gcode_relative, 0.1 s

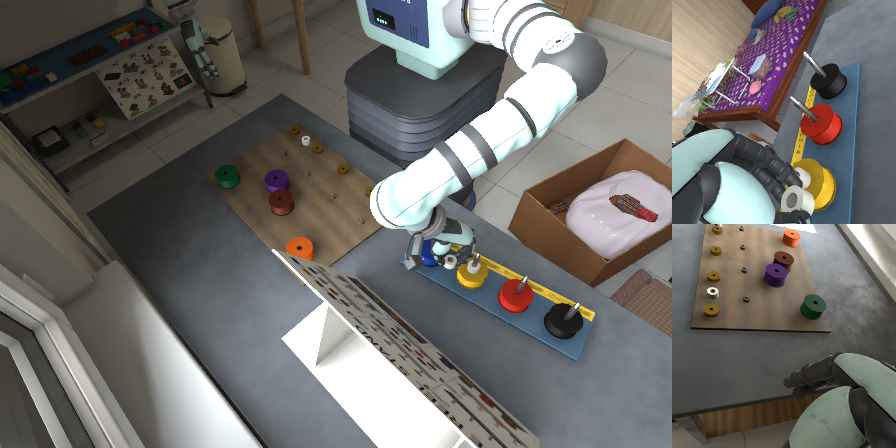R 423 -366 901, -45 -3 -89, 64 69 -34, 81, tips 13 -10 103, 18 89 104, 3 90 105. L 482 441 853, 0 -1 -100, 83 -55 1, 14, tips 12 -26 104, 20 -53 105, 5 -52 105. Base. Camera 873 617 1500, -38 -47 -80, -72 70 -7

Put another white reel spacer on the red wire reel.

T1 G91 G1 X-0.1 Y0.3 Z0.1
T2 G91 G1 X-10.6 Y19.6 Z5.4 A0.0 B0.0 C0.0 S0.4
